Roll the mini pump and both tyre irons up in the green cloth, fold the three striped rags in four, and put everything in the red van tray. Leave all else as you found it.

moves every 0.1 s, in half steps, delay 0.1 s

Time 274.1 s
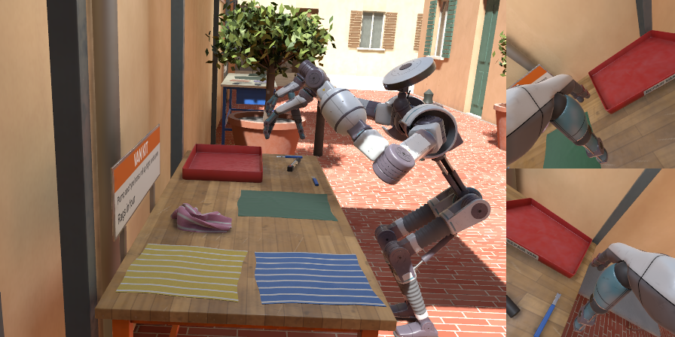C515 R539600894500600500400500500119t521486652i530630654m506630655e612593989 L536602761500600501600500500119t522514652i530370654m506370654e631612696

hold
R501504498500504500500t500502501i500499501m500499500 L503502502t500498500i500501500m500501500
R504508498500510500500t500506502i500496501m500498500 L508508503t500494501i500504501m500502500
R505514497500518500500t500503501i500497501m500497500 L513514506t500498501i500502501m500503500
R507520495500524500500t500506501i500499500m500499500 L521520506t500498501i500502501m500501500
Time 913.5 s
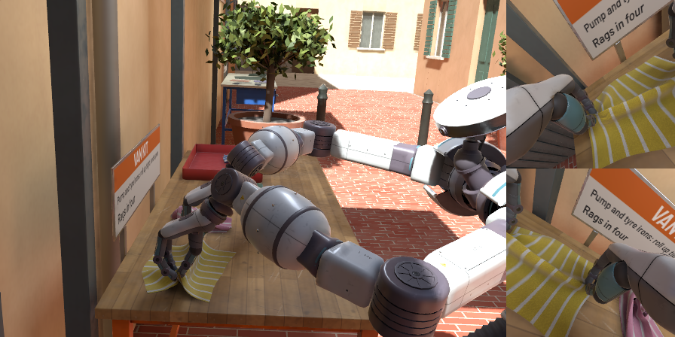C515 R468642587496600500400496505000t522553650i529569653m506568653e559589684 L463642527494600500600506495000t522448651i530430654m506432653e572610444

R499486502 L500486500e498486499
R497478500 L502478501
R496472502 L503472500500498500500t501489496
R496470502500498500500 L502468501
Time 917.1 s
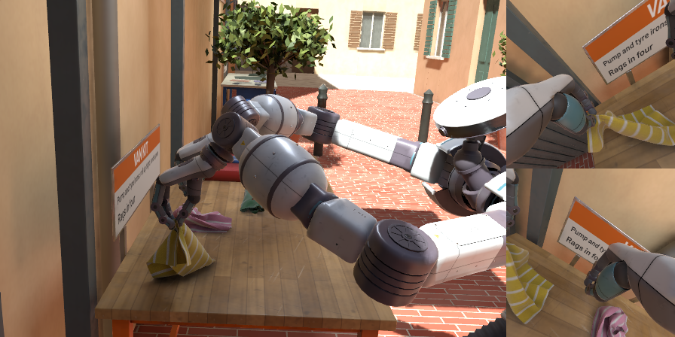C515 R461611590492600500400492500000t521551653i530566655m506564654e560578682 L461611530492600500600508500000t522448651i530430654m506432653e567597450

R517522485500502497500t500497500i500502500m500505500 L512518484501502498500
R520522485500502497500t500493500i500506500m500508500 L511520486501502498500
R520522485500502497500t500497500i500502500m500503500 L511522486
R518522484500502497500t500495500i500504500m500504500 L511522486500502500500
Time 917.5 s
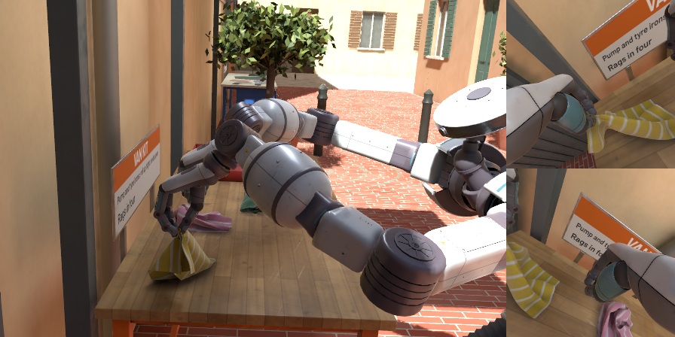C515 R465616587494600500400494502003t521547653i530570654m506570654e559579682 L463616527492600500600508499000t522448651i530430654m506432653e570600446

R516522482 L511520486500504500500
R516522482501502498500t501494500i500506500m500506500 L511520486
R515524484501504498500t501497500i500503500m500503500e495502491 L514520486501502498500
R515524481t500495500i500505500m500505500e496498492 L513520487
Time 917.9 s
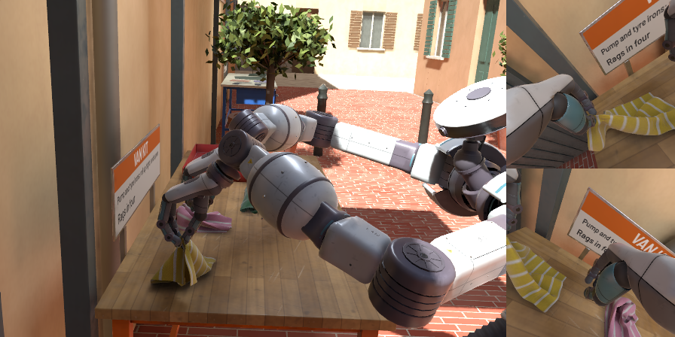C515 R469621584495600500400495503012t521542653i530574654m506575654e558581681 L466620524492600500600508497000t522448651i530430654m506432653e573602442

R515522481500502497500t500497500m500503500 L511520486500502497500
R514522483t500495500i500505500m500505500 L513520487498504499500
R514524483498502499500t500497500i500503500m500502500 L513522487500504500500
R512524481500504500500t500495500i500505500m500505500 L513522487501502498500
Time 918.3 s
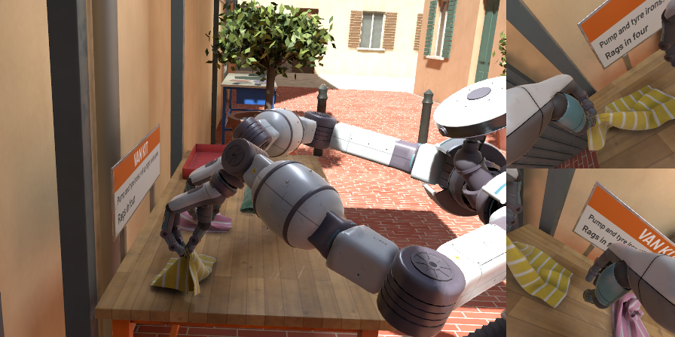C515 R472626580497600500400497505022t521537653i530579654m506579654e557582679 L469625521493600500600507494000t522448651i530430654m506432653e576605438

R512524481501504498500t500497500i499503500m500503500 L513520487501502498500e515504484
R512524481t500495500i499505500m500505500 L511520489e515502484
R510524480498502499500t500497500i500502500 L511522489498504499500
R510522480t500496500i500504500m500504500 L513522487
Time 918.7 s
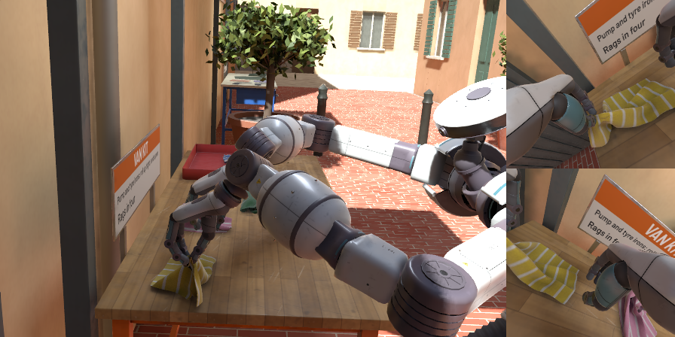C515 R475631575497600501400497507032t521532653i529584654m506584654e556584676 L472629518494600501600506493000t522448651i530430654m506432653e580606435

R510524480500502500500 L514522488501502498500
R509526479501504498500t500496500i500504500m500504500 L513522490501502498500
R508522481e492504484 L511520489500502500500
R507516485t500497500i500503500e496496489 L507516491500502500500
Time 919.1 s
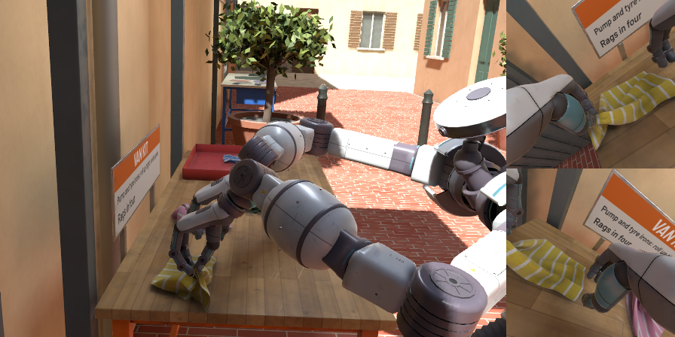C515 R477637571498600500400498510040t521528653i530588654m506589654e554586673 L474634516494600501599506491000t522448651i530430654m506432653e583608432

R505508491e496502492 L507510495
R502504497i500501500e498502496
hold
hold
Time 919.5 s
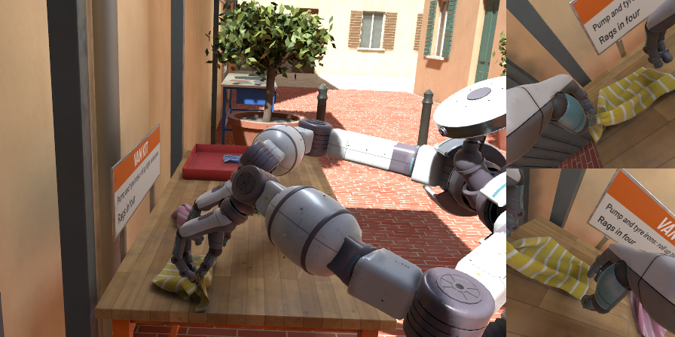C515 R478638569498600501400498510043t521526653i530590654m506590654e554586672 L475636515494600501599506490000t522448651i530430654m506432653e584608431

hold
R487500497500500497500
R474500495499498494500
R459502491499494494500
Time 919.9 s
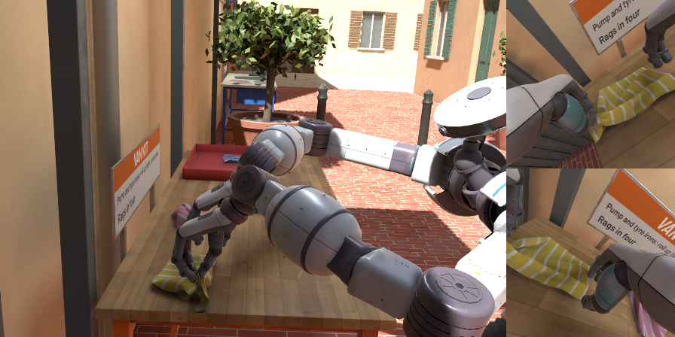C515 R476638569500600500400500509043t521526653i530590654m506590654e553587670 L476636515495600501599506490000t522448651i530430654m506432653e584608431

R449502488501492493500
R447502489499492492500
R456502491499492492500e489504471
R468504495499492492500e493502479
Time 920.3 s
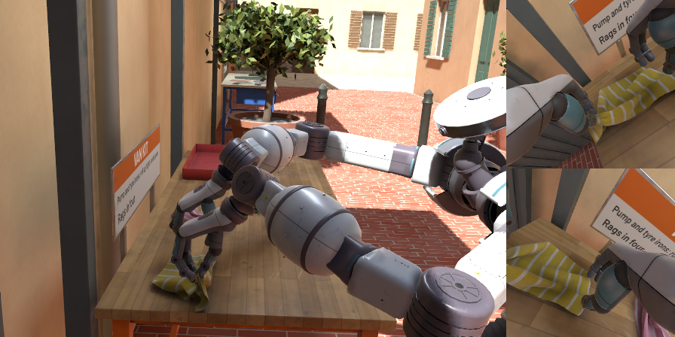C515 R466639567506600500400506504043t521526653i530590654m506590654e550588663 L475636515495600501599505490000t522448651i530430654m506432653e584609431

R480504497499494494500e494500482
R490506497500496497500
R496508499
R497512500
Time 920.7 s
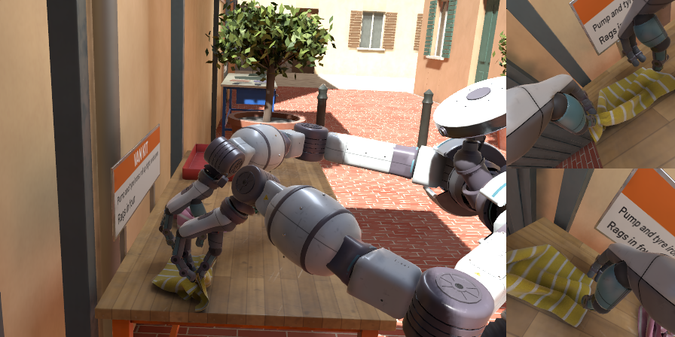C515 R462640566511599500401511499043t521526653i530590654m506590654e549589661 L475636515495600501599506490000t522448651i530430654m506432653e584609431

R497516500
R499520502
R499522502
R499524502
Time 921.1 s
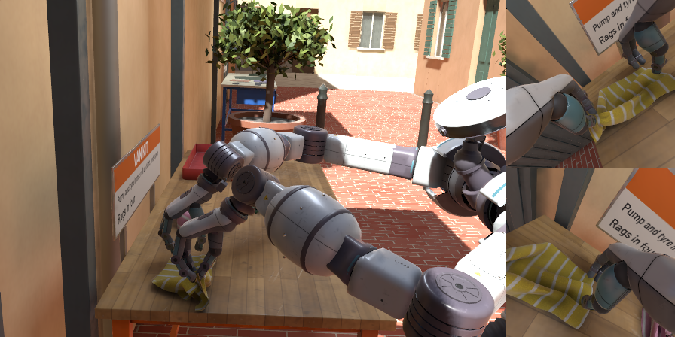C515 R462644566510599500401510500043t521526653i530590654m506590654e549591661 L475636515495600501599505490000t522448651i530430654m506432653e584609431

R498526499
R498522499
R500516500
hold
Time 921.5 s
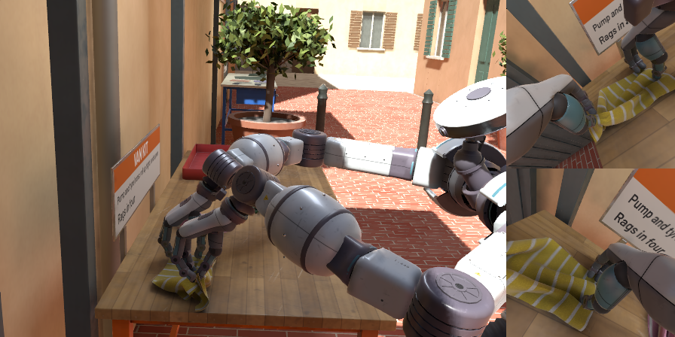C515 R461649566510599500401510500043t521526653i530590654m506590654e549594661 L475636515495600501599505490000t522448651i530430654m506432653e584609431

hold
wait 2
Rt501500500
Rt501505500i500497500m500499500
Rt501512499i500493499m500497500
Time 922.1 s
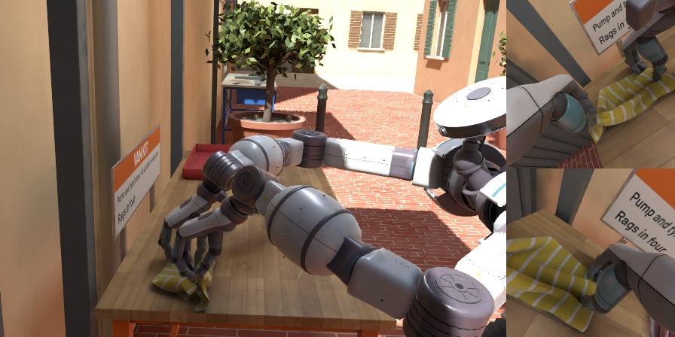C515 R461649566510599500401510500043t521526653i530590654m506590654e549594661 L475636515495600501599505490000t522448651i530430654m506432653e584609431

R497502500t501518497i500489498m500495499
R497502500499500502500t501516496i500489498m500494499
Rt501509498m500494499
Rt499491503i500504502m500500501
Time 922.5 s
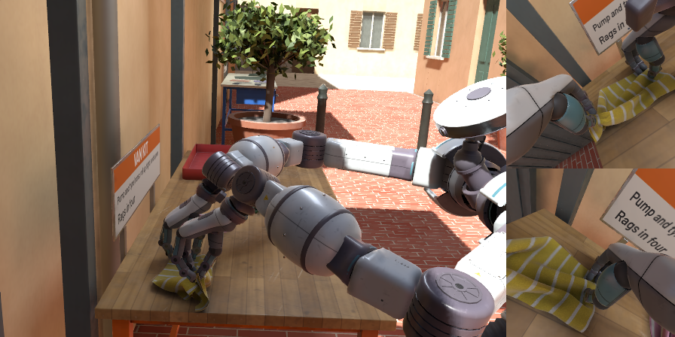C515 R461650566510600500400510500016t523545650i530578652m506584653e549594661 L475636515495600501599505490000t522448651i530430654m506432653e584609431

Rt499490504i500503503m500499502
R498500499502500501500t499493502i500501501m500498501
Rt500501501i500496500m500496500
Rt500503500i500496500m500495500
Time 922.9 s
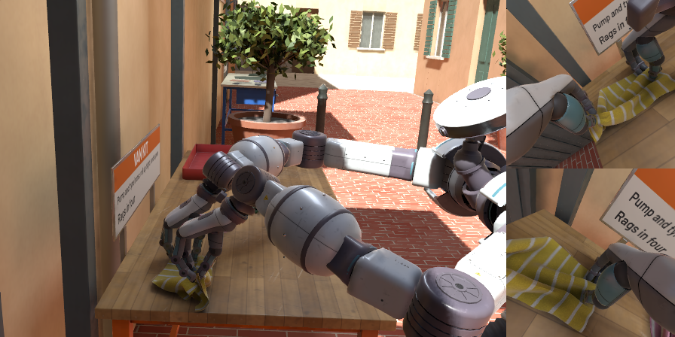C515 R461650566509600500400509500024t522536653i530580655m506581654e549594661 L475636515495600501599505490000t522448651i530430654m506432653e584609431

R500500500499500502500t500507498i500496499m500499499
Rt501514496i500491497m500496498
R499500502t502518495i500488496m500495498
Rt501513496
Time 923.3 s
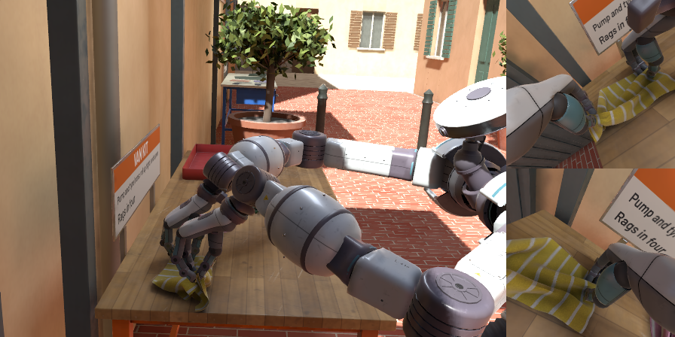C515 R461649566508600500400508500007t522547651i530572653m506577653e549594661 L475636515495600501599505490000t522448651i530430654m506432653e584609431

R498502499500500503500i500495499
Rt501507498i500494499m501498500e500492500
Rt501508498
Ri499493498m500497500
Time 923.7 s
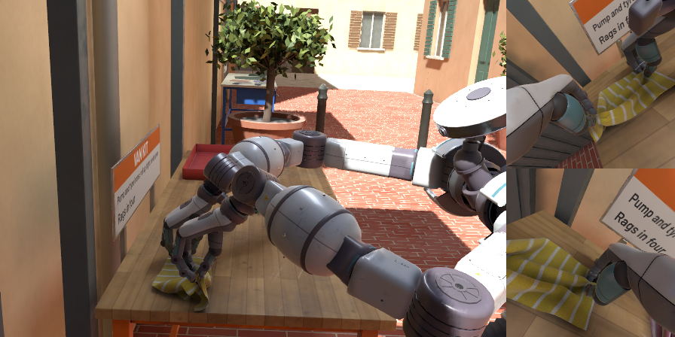C515 R460650566507600500400507500000t522551650i530570653m506573653e549593662 L475636515495600501599505490000t522448651i530430654m506432653e584609431

Rt501509497i499492497
Rt501510497m500497499
Ri500491497m500497499
hold
Ri500490497
R499498502t501511496m500497499
R500490503 L500494503
